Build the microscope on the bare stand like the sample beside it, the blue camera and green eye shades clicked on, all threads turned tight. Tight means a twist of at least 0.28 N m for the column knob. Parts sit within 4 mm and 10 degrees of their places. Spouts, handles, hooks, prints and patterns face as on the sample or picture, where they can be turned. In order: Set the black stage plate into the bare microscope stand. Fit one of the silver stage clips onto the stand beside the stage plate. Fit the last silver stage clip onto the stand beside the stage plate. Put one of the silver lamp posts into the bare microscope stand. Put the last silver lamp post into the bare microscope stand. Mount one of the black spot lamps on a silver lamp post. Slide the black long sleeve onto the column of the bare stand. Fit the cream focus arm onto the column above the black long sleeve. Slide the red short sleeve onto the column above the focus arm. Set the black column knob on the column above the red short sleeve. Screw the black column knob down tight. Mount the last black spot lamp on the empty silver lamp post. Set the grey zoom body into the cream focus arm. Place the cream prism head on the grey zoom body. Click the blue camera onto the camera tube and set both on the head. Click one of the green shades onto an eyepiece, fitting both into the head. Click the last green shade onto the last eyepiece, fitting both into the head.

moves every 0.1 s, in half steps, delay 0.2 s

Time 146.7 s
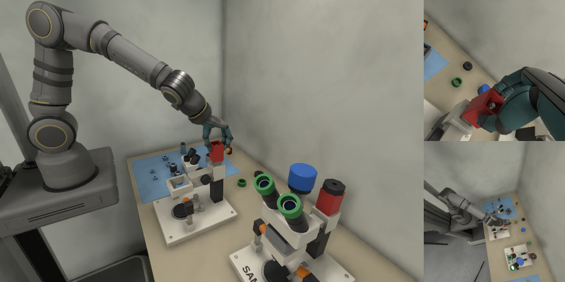C525 R504570383500600500591500541028t512519604i518560605m503560605e412490383

hold
R500502500
hold
hold
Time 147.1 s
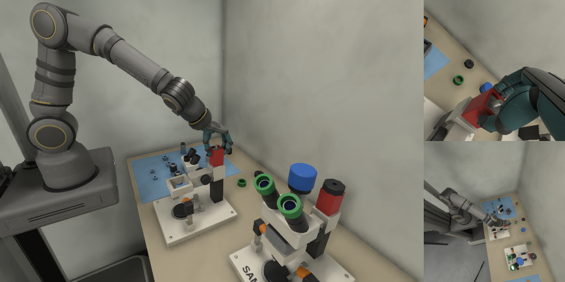C525 R503573383500600500592500540031t511518604i517561605m503561605e412490383

Rt501514496i499491498m501495499
Rt500505499i500497500m500498500
Rt500499500i500501500m500501500
Rt500499500i500501500
Rt500498500i500502500m500502500
Rt500498500i500502500m500502500
Rt500496500i500504500m500504500
Rt500497500i500503500m500503500
Rt501497500m500501500
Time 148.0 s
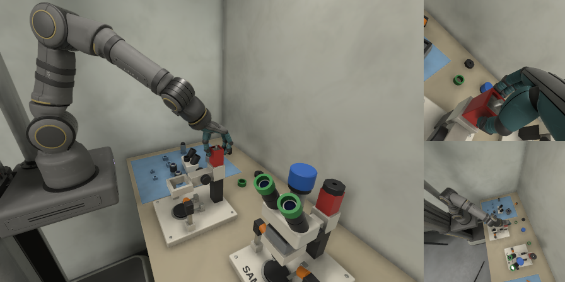C525 R503573383500600500592500540035t511516604i517563605m503564605e412490383

hold
R502496501t501497500i500502500m500502500
R502480501t501496500i500504500m500504500
R502458501
R501428498500502500500
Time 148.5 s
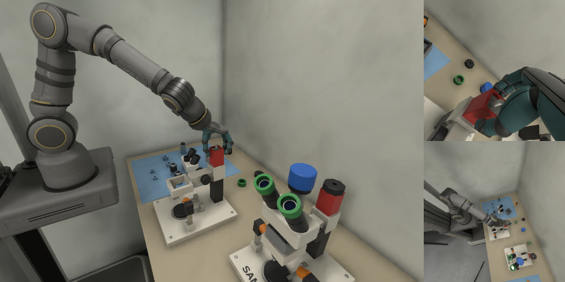C525 R503573383500600500592500540042t512512604i517566605m503567605e412490383

R504410501500504500500t500498500i500502500m500502500
R519412514500506500500t500496500i500504500m500504500
R539434534500508500500
R560484553500510500500e543518542
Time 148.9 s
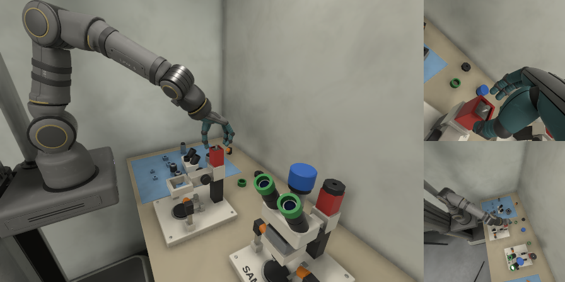C525 R504560384500600500592500539050t513508604i517571605m503571605e408489382

R576536565500510500500
R582574571500508500500
R582592571500508500500
R582596571500508500500
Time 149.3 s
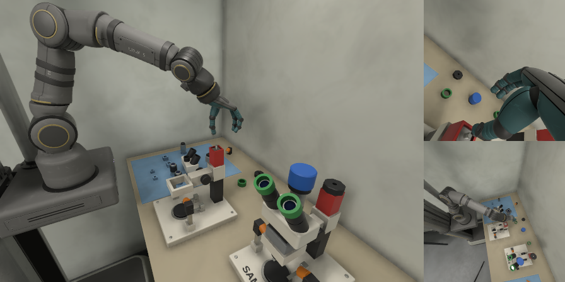C525 R515561393500600500594500534054t513506604i517573605m503573605e416493389

R581598568500508500500
R581598568501508498500
R581600568501508498500
R582600571501508498500
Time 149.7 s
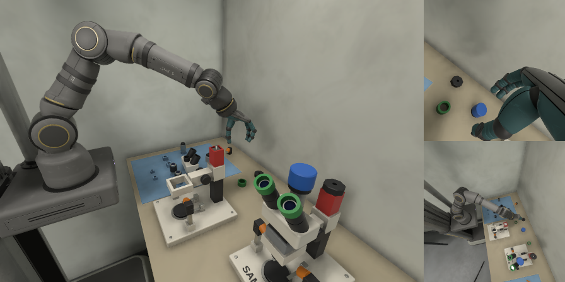C525 R526574403499600500595501531054t513506604i517573605m503573605e430503398

R583600570501508498500
R581600568501508498500
R576604565501508498500
R562608554500508497500
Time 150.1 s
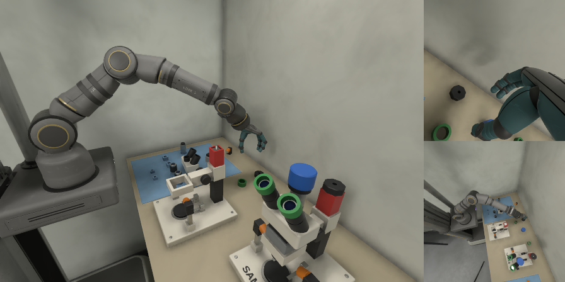C525 R540592416499600500597501526054t513506604i517573605m503573605e442520404

R547608540500508497500
R529592524
R514572511
R506542502
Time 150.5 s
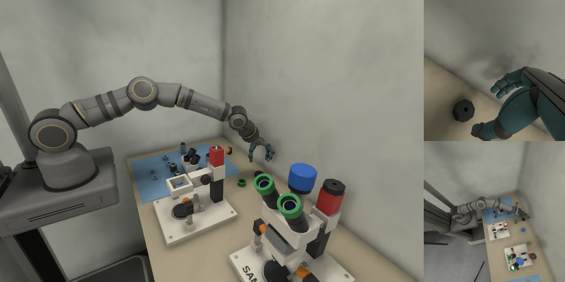C525 R549609423499600499598501522054t513506604i517573605m503573605e449540405

hold
R500506500
hold
hold
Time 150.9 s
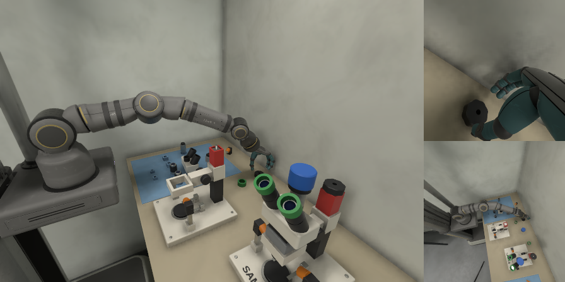C525 R550614424500600500598500521054t513506604i517573605m503573605e450545405

R500510500
R500522500
R498532499
R500534497502500501500
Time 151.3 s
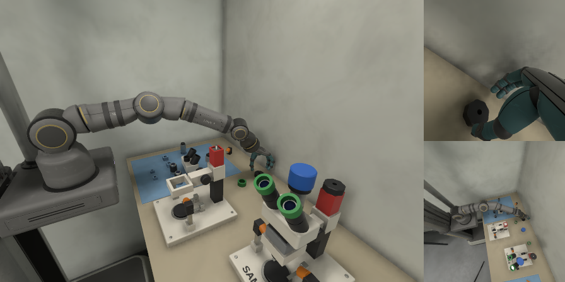C525 R550616424500600500598500521054t513506604i517573605m503573605e450546405

R500530497
R501526498
R501520498
R500510500
